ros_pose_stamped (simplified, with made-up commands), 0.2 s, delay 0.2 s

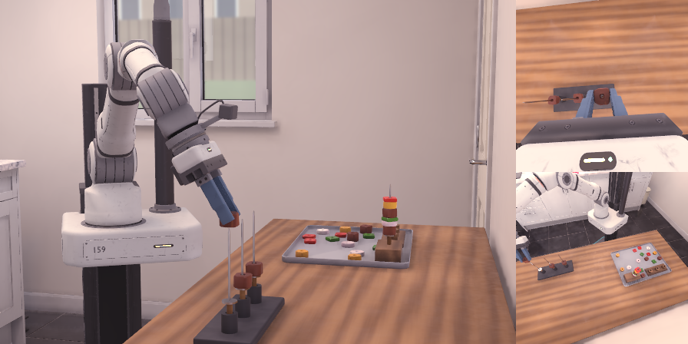R 805 145 216, 23 44 -87, 88 -47 -1, 29. Base. Camera 1973 -102 432, -96 25 -12, 25 97 0
pose: {position: {x: 0.8054, y: 0.1453, z: 0.2156}, orientation: {x: -0.828, y: -0.499, z: -0.218, w: 0.135}}
gripper: {position: 0.0289}
base: {forward: 0.0000, left: 0.0000, turn_left: 0.000}

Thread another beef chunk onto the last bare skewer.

pose: {position: {x: 0.8049, y: 0.1455, z: 0.1728}, orientation: {x: -0.828, y: -0.499, z: -0.218, w: 0.135}}
gripper: {position: 0.0276}
base: {forward: 0.0003, left: 0.0000, turn_left: 0.000}
